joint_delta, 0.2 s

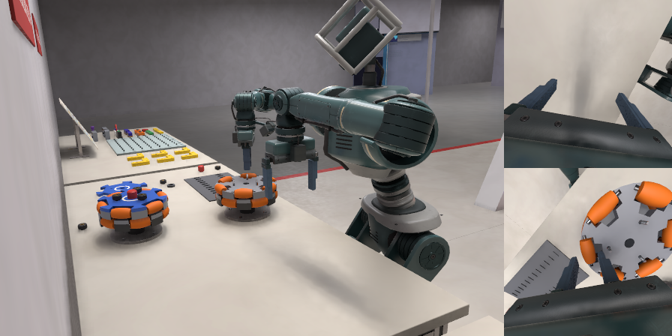R joints 99 54 -89 124 99 -94 86, 365 -192 136, 0 0 -100, 26 97 0, 37. L joints 114 61 -96 130 -72 94 -6, 330 219 173, 0 -1 -100, -96 -27 0, 110. Torso joints 358. Base. Camera 587 1139 480, -17 -95 -26, -98 19 -4

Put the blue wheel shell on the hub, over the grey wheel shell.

R528494526482544467496500 B500500500
